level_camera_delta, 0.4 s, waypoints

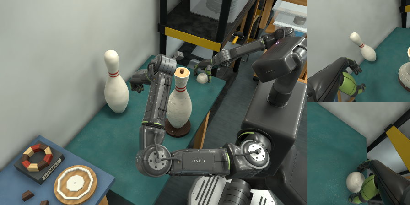R 270 1107 1209, 1 100 0, -71 1 71, 80, tips 15 -1 124, 24 94 125, 7 94 125, -10 40 66, -22 39 59. L -41 775 765, 0 100 -1, 75 -1 -67, 34, tips 15 -22 124, 23 -71 125, 7 -72 125, -10 -40 66, -22 -39 60. Base. Camera 1128, -1 74 68, 100 1 0

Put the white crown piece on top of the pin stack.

R500502501t500500500i500500500m500500500r500500500l500500500 L425556455500481500501t500500500i500500500m500500500r500500499l500500500 B500500500
